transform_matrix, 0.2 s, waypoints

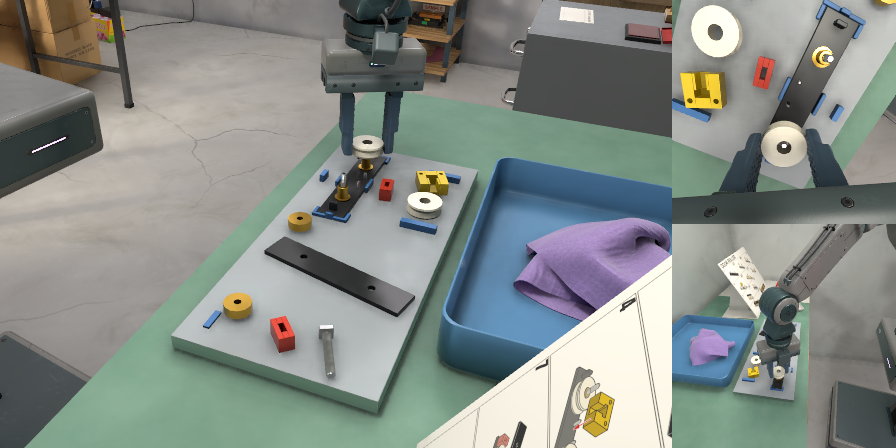R 528 313 56, 0 1 -100, -77 -64 0, 39. Camera 844 -314 394, -41 73 -55, 86 51 3
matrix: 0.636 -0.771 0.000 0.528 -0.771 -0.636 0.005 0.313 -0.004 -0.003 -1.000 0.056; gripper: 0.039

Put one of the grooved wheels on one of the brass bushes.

matrix: 0.636 -0.772 0.001 0.528 -0.772 -0.636 0.007 0.313 -0.005 -0.005 -1.000 0.044; gripper: 0.028
